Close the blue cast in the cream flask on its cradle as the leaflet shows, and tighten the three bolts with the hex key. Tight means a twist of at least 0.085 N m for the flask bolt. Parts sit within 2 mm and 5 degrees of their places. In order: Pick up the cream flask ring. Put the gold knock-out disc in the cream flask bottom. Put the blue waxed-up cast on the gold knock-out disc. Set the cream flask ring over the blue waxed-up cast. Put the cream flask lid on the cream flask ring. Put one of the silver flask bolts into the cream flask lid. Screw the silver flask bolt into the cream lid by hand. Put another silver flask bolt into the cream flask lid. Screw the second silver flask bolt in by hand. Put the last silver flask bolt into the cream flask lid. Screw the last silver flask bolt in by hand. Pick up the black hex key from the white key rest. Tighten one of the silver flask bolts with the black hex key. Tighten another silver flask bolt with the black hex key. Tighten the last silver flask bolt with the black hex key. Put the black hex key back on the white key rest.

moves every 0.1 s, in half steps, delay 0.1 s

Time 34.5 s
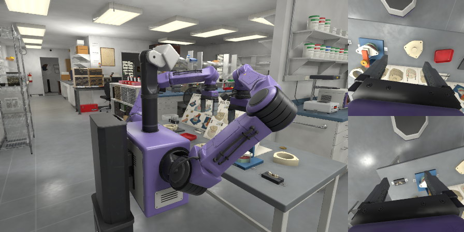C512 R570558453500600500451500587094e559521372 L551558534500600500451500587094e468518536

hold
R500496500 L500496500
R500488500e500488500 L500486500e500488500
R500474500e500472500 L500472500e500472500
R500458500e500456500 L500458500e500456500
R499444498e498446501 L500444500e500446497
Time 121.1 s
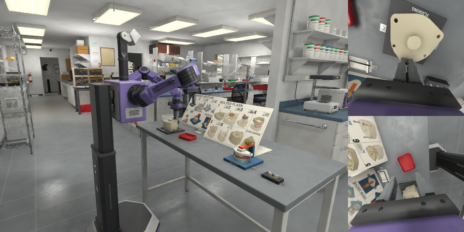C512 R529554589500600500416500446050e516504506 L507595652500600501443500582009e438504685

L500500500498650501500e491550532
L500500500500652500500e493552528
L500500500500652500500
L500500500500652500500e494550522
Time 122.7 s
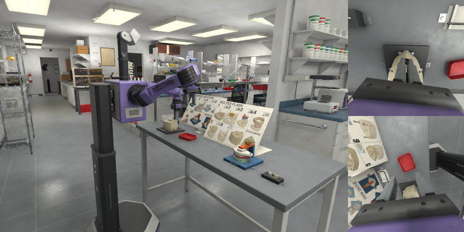C512 R529554589500600500416500446050e516504506 L507595652500600500531500405008e436534696

L499500498500652500500
L499500498500626500500e499534498
L499500498500580500500
hold
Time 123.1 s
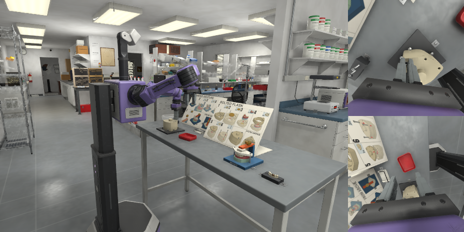C512 R529554589500600500416500446050e516504506 L507596652500600501451501413008e435540696

hold
L499500498498504501500
hold
hold
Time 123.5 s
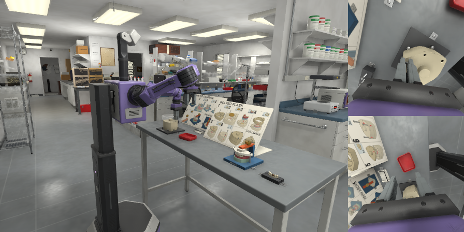C512 R529554589500600500416500446050e516505506 L507596652500600501437501422008e435542696

hold
L499500498500452500508
L499500498500404500500e501476502
L499500498500366500500
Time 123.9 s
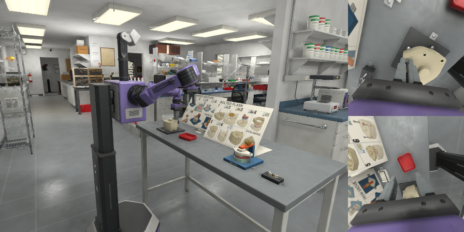C512 R529554589500600500416500446050e516505506 L507596652500600500441500420008e435541696

L500498500499354498500e501466502
L500498503500350500500
L500500503500348500500e498462501
L501500502500348500500
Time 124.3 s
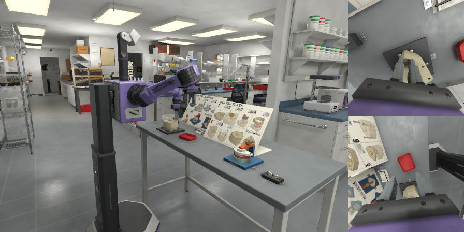C512 R529554589500600500416500446050e516504506 L507596652500600500514500401016e435536696

L500500500500348500500e500460497
L500498500500348500500e504462495
L500498500500348500500
L500498500500348500500e504460492
